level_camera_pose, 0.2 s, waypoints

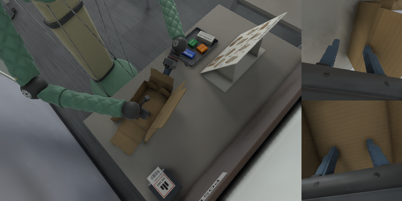R -119 912 299, 19 94 29, 84 0 -55, 60. L 4 874 489, -44 57 -69, -32 -82 -48, 50. Base. Camera 929, -8 93 37, 100 9 0
R470728325519594529584500445060 L501719372456557431468418452050 B500500500

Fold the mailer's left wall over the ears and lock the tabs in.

R470730325519594528584500445060 L499718369455557431468418452050
